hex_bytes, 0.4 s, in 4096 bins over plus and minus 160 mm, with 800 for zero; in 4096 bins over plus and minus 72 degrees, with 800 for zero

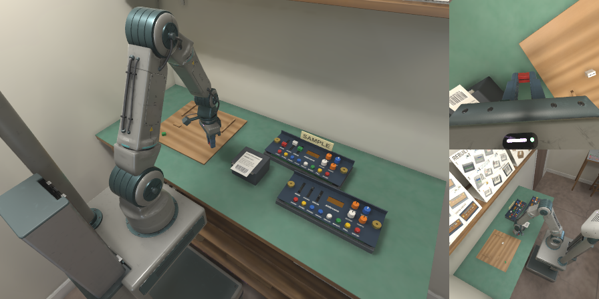R -99 716 788, -1 100 0, -44 0 90, 19. Base. Camera 820, -4 69 72, 100 6 0

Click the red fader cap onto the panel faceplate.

54733F7FF801804727FFF800800800
